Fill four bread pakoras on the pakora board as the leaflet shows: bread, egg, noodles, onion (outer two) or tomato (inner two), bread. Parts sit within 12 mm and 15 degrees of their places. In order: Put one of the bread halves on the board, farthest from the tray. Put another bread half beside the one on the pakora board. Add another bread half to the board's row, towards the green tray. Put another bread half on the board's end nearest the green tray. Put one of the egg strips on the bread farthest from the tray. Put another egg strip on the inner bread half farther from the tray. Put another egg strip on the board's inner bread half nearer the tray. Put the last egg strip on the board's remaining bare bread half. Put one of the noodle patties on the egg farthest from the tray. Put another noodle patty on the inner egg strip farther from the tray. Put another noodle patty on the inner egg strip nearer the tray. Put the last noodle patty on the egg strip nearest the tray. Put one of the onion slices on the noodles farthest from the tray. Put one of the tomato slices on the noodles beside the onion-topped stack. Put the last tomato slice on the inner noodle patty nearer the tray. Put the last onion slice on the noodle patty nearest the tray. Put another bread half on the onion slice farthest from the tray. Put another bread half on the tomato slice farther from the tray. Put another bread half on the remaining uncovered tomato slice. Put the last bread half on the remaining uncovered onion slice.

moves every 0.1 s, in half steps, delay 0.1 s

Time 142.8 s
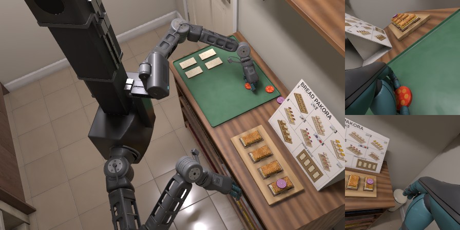C557 R506819364500600500598500481096t515488623i521606624m504606625r487607622e427809307 L553903541500600502461498592025t516481606i516426607m506456570r490460562e465823580

L503448473m500500497r500499497
L506442447
L508446418m500500497r500499498
L509458398501502502500r500499499
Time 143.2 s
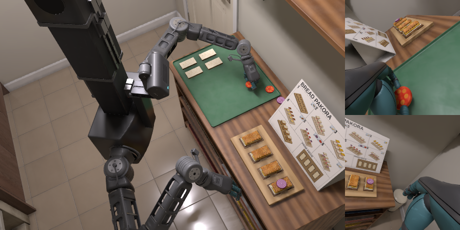C557 R506819364500600501598500481096t515488623i521606624m504606625r487607622e427809307 L554893533500600502461498592024t516480606i516427607m506456567r490459559e465822580

L510466391i500502500m500500499
L510474389t500498500m500500501r500500501e541502478
L510478389t500499500m500500502e547506472
L510482389i500501500m500500503r500501502e546506470
